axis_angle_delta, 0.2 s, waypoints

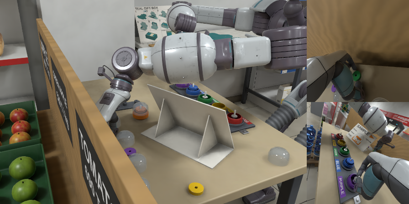R 620 -110 45, 7 8 -99, 64 76 10, 0, tips 24 46 133, 28 67 135, 9 56 79. L 1048 173 -1, 3 3 -100, -77 -64 -4, 27, tips 24 -25 133, 25 -91 135, 9 -55 92. Base. Camera 1214 885 477, -38 -82 -43, -91 42 1

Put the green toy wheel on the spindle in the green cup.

right position: 0.0 0.0 0.1; rotation: 0.40 -0.89 -0.22 0.1; thumb: 0.1 0.4 -0.2; index: 0.1 -0.4 -0.2; middle: 0.0 0.0 0.0
left position: 0.0 0.0 0.0; rotation: 0.80 -0.58 0.16 0.1; gripper: 2.7; thumb: 0.0 0.1 0.1; index: 0.0 0.0 0.0; middle: 0.0 0.0 -0.1
base: 0.0 0.0 0.0
